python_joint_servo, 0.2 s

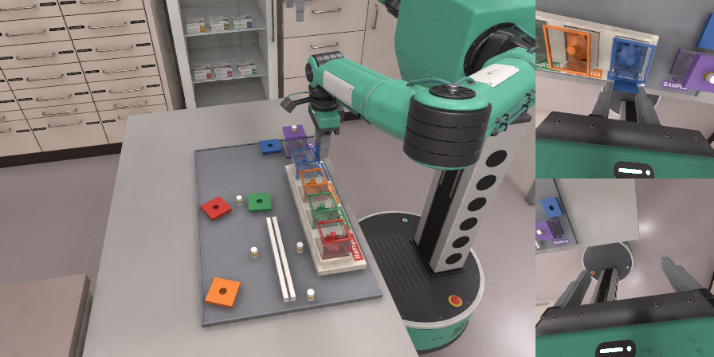R joints 123 61 -93 124 -62 102 -114, 416 -269 316, 0 0 -100, 0 -100 0, 110. L joints 104 39 -106 125 -86 78 -97, 443 126 111, 0 0 -100, -3 -100 0, 35. Torso joints 665. Base. Camera 709 896 716, -12 -74 -66, -98 19 -3
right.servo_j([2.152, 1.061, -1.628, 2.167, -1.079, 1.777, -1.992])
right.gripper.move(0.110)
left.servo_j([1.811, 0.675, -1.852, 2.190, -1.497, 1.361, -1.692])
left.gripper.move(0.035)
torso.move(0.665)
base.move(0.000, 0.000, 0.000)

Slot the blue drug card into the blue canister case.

left.servo_j([1.804, 0.675, -1.858, 2.191, -1.519, 1.352, -1.688])
left.gripper.move(0.029)
